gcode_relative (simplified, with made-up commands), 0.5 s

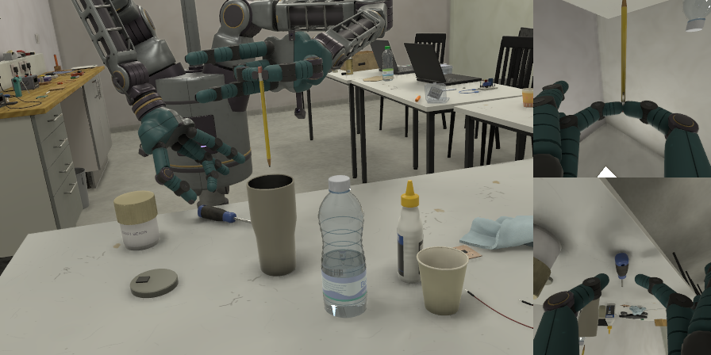R 664 100 84, 28 47 -84, -87 49 -1, 56, tips 0 -44 232, 37 164 206, 0 41 234, -37 164 206. L 969 307 399, 91 -40 0, 41 91 0, 0, tips 0 17 208, 37 -124 233, 0 -11 211, -37 -141 225. Camera 1927 374 511, -95 -7 -31, -5 99 -9

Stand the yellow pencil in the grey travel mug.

T1 G91 G1 X-0.2 Y-0.6 Z0.2 A0.0 B0.0 C0.0 S55.6
T2 G91 G1 X1.1 Y-0.4 Z-73.4 A0.0 B0.0 C0.0 S0.5
